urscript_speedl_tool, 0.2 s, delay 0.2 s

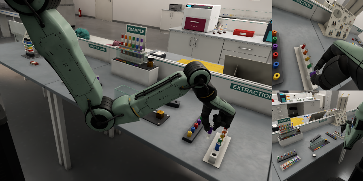R 319 450 601, -1 100 1, 99 1 15, 2, tips 20 40 148, 22 68 150, 8 53 84, -13 49 75. Base. Camera 587, 2 45 89, 100 -5 0

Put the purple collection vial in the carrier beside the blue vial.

speedl(in_tool([-0.052, 0.013, 0.064, 0.00, 0.00, 0.00]), a=5)
rq_move(255)
set_thumb([0.000, 0.000, 0.000])
set_index([0.000, 0.000, 0.000])
set_middle([0.000, 0.000, 0.000])
set_ring([0.000, 0.000, 0.000])
set_base([0.000, 0.000, 0.00])
